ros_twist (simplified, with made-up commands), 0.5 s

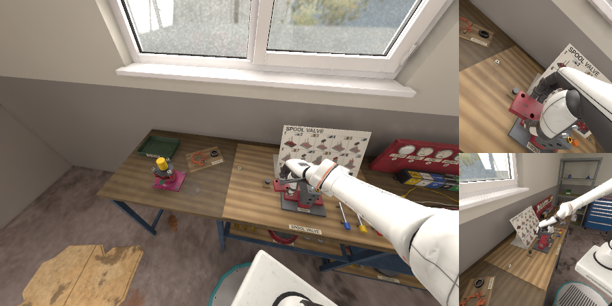R 466 205 195, 1 0 -100, 85 53 0, 49, tips 21 32 176, 34 102 178, 9 102 178, -14 60 80, -31 60 72. Base. Camera 6 203 807, 56 40 -73, 58 -82 0

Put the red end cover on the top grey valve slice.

twist: {linear: {x: 0.031, y: -0.029, z: 0.035}, angular: {x: 0.00, y: 0.01, z: 0.61}}
gripper: {position: 0.034}
thumb: {thumb_x: 0.000, thumb_y: 0.000, thumb_z: 0.000}
index: {index_x: 0.000, index_y: 0.000, index_z: 0.000}
middle: {middle_x: 0.000, middle_y: 0.000, middle_z: 0.000}
ring: {ring_x: 0.000, ring_y: 0.000, ring_z: 0.000}
little: {little_x: 0.000, little_y: 0.000, little_z: 0.000}
cmd_vel: {linear: {x: 0.000, y: 0.000}, angular: {z: 0.000}}
